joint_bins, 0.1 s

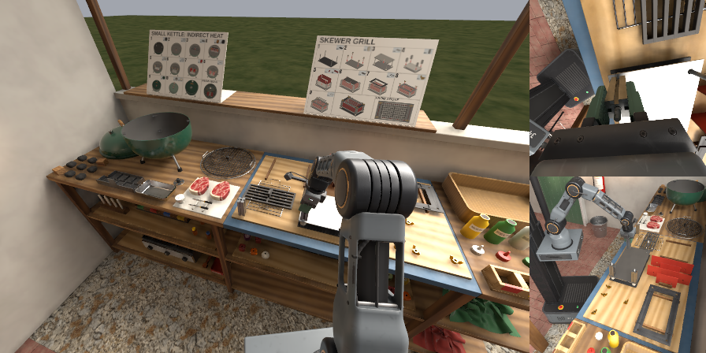R joints 10 32 96 15 50 94, 553 -45 128, 8 19 -98, 92 -39 0, 28. Torso joints 460. Base. Camera 25 158 718, 77 -7 -63, -9 -100 0

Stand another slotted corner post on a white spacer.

128 128 128 128 128 128 119 128 128 128 128
